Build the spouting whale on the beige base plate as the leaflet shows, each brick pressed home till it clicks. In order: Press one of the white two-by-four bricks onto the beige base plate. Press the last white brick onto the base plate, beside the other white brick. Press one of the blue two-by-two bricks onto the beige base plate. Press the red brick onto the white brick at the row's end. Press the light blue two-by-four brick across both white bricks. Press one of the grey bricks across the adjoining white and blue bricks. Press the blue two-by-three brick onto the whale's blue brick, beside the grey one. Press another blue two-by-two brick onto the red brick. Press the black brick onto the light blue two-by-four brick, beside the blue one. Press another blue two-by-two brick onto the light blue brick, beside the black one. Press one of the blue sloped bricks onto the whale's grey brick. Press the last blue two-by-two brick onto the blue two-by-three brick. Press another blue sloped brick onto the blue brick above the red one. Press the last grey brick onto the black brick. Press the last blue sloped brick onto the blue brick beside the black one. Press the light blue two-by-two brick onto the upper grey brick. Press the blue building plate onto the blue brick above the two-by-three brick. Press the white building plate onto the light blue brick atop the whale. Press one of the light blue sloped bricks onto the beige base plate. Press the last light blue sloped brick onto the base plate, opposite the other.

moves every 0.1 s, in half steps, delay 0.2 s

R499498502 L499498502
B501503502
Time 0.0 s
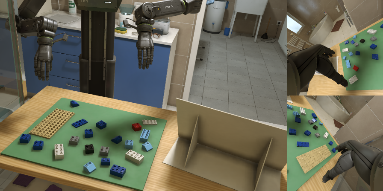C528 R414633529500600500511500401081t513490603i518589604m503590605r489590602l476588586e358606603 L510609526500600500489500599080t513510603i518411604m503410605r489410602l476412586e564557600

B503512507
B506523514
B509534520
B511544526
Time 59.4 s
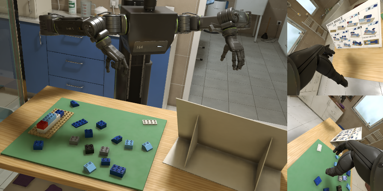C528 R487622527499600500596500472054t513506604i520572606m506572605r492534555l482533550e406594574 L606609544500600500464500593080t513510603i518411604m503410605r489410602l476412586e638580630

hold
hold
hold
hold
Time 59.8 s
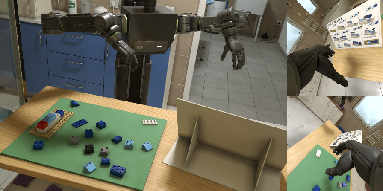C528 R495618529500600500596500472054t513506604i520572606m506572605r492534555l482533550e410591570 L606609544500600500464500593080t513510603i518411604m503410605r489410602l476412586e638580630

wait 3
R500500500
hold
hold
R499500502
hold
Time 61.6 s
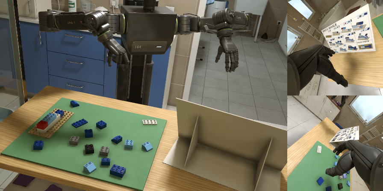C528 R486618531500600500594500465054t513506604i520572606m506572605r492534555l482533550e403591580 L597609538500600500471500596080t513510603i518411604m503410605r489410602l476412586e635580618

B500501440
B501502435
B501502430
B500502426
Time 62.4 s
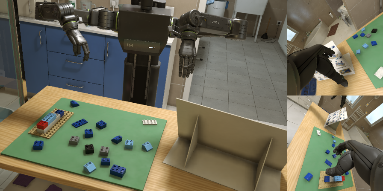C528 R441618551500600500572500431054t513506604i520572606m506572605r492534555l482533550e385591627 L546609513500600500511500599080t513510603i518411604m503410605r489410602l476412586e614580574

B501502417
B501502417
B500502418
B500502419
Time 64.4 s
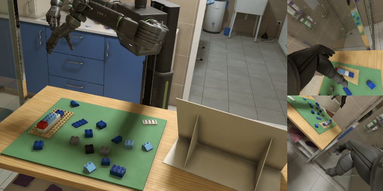C528 R391618648500600500488500401054t513506604i520572606m506572605r492534555l482533550e417591739 L424609541500600500586500551080t513510603i518411604m503410605r489410602l476412586e514580524

hold
hold
Li501500500r500507501l500501501
Lm501500500r500532497l501517506
Li502500500m502500500r501553476l505544499
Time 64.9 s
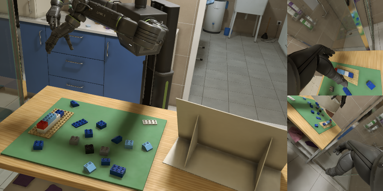C528 R391618648500600500488500401054t513506604i520572606m506572605r492534555l482533550e417591739 L424609541500600500586500551080t513510603i518411604m503410605r489410602l476412586e514580524

Lr502546460l506552476
Lr501523459l504535460
Lr501504476l501511469
Ll500499486
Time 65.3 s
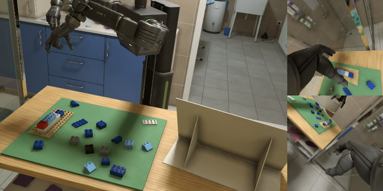C528 R391618648500600500488500401054t513506604i520572606m506572605r492534555l482533550e417591739 L424609541500600500586500551080t513510603i520411604m505410605r491466572l482464575e514580524

Lr500499497l500500496
L507500490500502500500t500495501i500508501m500506500l501500497
L517504470500508500500t500489501i500514501m500511500r500500499e528506494
L528522445500516500500t500488501i500513500m500512500e548518488
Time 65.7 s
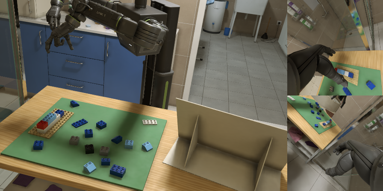C528 R391618648500600500488500401054t513506604i520572606m506572605r492534555l482533550e417591739 L424609541500600500586500551080t513510603i520411604m505411605r491466556l482467552e514580524

L538552423500522500500t500488500i500504500m500511500e565532486
L544578408500526500500t500495500i500504500m500505500
L547594401500526500500t500499500i500502500m500501500
L549598397499528502500t500492500i500507500m500504500r500500499l500500499
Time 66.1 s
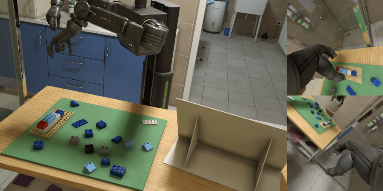C528 R391618648500600500488500401054t513506604i520572606m506572605r492534555l482533550e417591739 L428614533500600500590500543059t513496605i520425605m505425605r492466555l482467550e520582523

L549600397499528502500t500498500i500501500m500502500r500500501
L551600398499528502500t500492500i500503500m500504500r500500499
L550602400500528500500t500502500i500498500m500499500r500500501
L550602400500528500500m500499500
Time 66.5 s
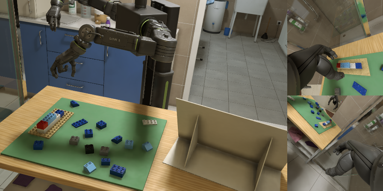C528 R391618648500600500488500401054t513506604i520572606m506572605r492534555l482533550e417591739 L435629517500600500596500529051t513492605i520429605m505428605r492466555l482467550e532591521

L549602397499528502500m500499500l500500501
L549602397499528502500
L549602397497528501500
L546598402497526501500
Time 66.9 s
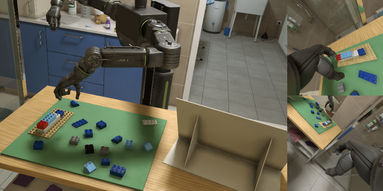C528 R391618648500600500488500401054t513506604i520572606m506572605r492534555l482533550e417591739 L442646500500600501599500513053t513493605i520428605m505427605r492466556l482467550e537597521

L542594411497524501500
L535584430497522501500e459534497
L525570454497518501500e464528500
L515550474497512501500
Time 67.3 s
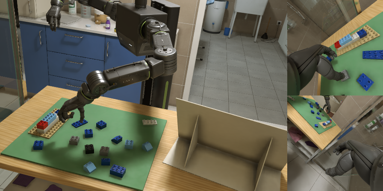C528 R391618648500600500488500401054t513506604i520572606m506572605r492534555l482533550e417591739 L449662485500600501600500499053t513493605i520428605m505427605r492466556l482467550e535603521

L508528488
hold
hold
hold
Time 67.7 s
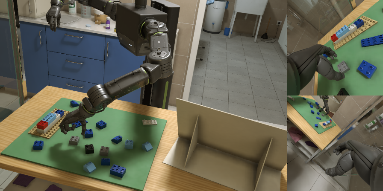C528 R391618648500600500488500401054t513506604i520572606m506572605r492534555l482533550e417591739 L452670480500600500600500492053t513493605i520428605m505427605r492466556l482467550e530607521

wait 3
L501496503
hold
L501496503
hold
hold
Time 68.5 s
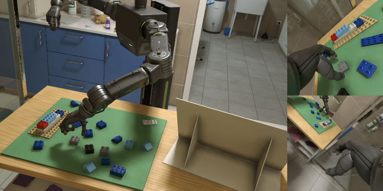C528 R391618648500600500488500401054t513506604i520572606m506572605r492534555l482533550e417591739 L452670480500600500600500492053t513493605i520428605m505427605r492466556l482467550e530607521

L501508503t500495500i500505500m500505500
L499520502
L499538502i500505500m500505500
L499546502t500496500i500505500m500505500
L501538503t500496500i500505500m500505500
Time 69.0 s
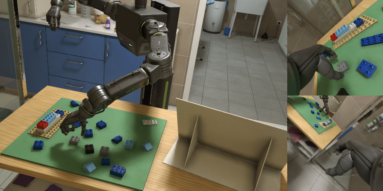C528 R391618648500600500488500401054t513506604i520572606m506572605r492534555l482533550e417591739 L452671480500600500600500492046t513490605i520431605m505431605r492466556l482467550e530608521

Lt500496500i500505500m500505500
Lt500496500i500505500m500505500
Lt500496500i500505500m500505500
Lt500496500i500505500m500505500
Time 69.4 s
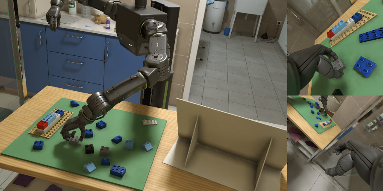C528 R391618648500600500488500401054t513506604i520572606m506572605r492534555l482533550e417591739 L451677480500600500600500492036t513486605i520437605m505437605r492466556l482467550e528611521

Lt500495500i500505500m500505500
Lt500496499i500502499m500502499
Lt501487497i499506498m500505498r500500498l500500498
L502496501t502478494i499510497m500509496l501500498
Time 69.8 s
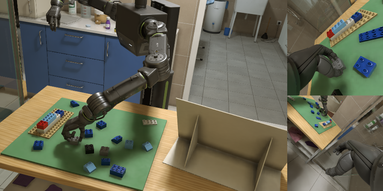C528 R391618648500600500488500401054t513506604i520572606m506572605r492534555l482533550e417591739 L451677480500600500600500492029t513483605i520442606m505442606r492466556l482467550e528611521

L501490503t502476493i499511497m500511496r500500497
L497472505500502500500t502476493i499513497m499512496l501500498
L490454515500504500500r500500498
L471444539500508500500r500500498l500500498
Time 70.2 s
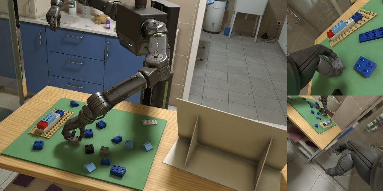C528 R391618648500600500488500401054t513506604i520572606m506572605r492534555l482533550e417591739 L451677480500600500600500492026t513481604i520442605m506442605r492466554l483467549e528611521

L452444565500510500500r500500498l500500498
L437452587500512500500e488474496
L427460598500514500500t502475492r500500498l500500498e479478498
L425468601502514501500e467482499
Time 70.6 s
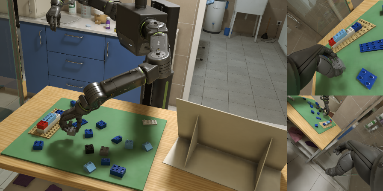C528 R391618648500600500488500401054t513506604i520572606m506572605r492534555l482533550e417591739 L446669486500600500599500488026t513482605i520443605m505443605r492466551l482467546e529608521

L424470603502514501500e462484501
L424472603502514501500r500499498l500499499
L427478602500514500500
L437496587500512500500
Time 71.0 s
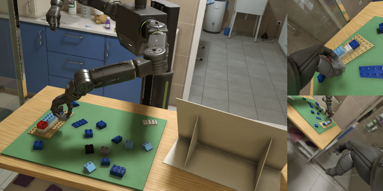C528 R391618648500600500488500401054t513506604i520572606m506572605r492534555l482533550e417591739 L434664502500600500598500481026t513481604i520443605m505443605r492466550l482467544e525604521

L452518570500510500500
L471536544
L487540522r500499499l500499499
L496530509
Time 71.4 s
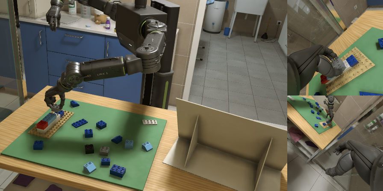C528 R391618648500600500488500401054t513506604i520572606m506572605r492534555l482533550e417591739 L425663514501600500597499475026t513481604i520443605m505443605r492466548l482466544e518604521

hold
hold
hold
hold
